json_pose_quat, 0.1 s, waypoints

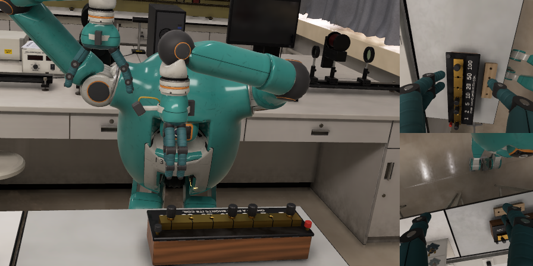R 308 -208 293, 0 0 -100, 0 100 0, 126, tips 0 -75 146, 12 74 147, -12 74 147. L 545 -24 198, 6 3 -100, -98 -17 -6, 78, tips 0 48 146, 12 -47 147, -12 -48 147. Base. Camera 1522 -32 603, -94 6 -32, 3 100 9
{"right": {"position": [0.308, -0.208, 0.293], "rotation": [0.001, 0.000, 1.000, 0.000], "gripper": 0.126, "thumb": [0.000, -0.075, 0.146], "index": [0.012, 0.074, 0.147], "middle": [-0.012, 0.074, 0.147]}, "left": {"position": [0.545, -0.024, 0.198], "rotation": [0.030, -0.765, 0.644, -0.013], "gripper": 0.078, "thumb": [0.000, 0.048, 0.146], "index": [0.012, -0.047, 0.147], "middle": [-0.012, -0.048, 0.147]}, "base": [0.000, 0.000, 0.000]}

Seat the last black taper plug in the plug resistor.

{"left": {"position": [0.488, -0.034, 0.230], "rotation": [0.029, -0.765, 0.644, -0.011], "gripper": 0.099, "thumb": [0.000, 0.059, 0.145], "index": [0.012, -0.058, 0.146], "middle": [-0.012, -0.058, 0.147]}}
